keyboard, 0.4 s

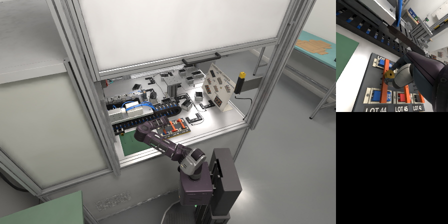R -42 1184 1060, 0 100 1, 1 -1 100, 10, tips 12 23 104, 13 55 105, 6 38 52, -9 36 47, -18 35 42. Base. Camera 1252, 0 69 72, 100 0 0

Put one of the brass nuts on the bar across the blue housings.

> f4 x10
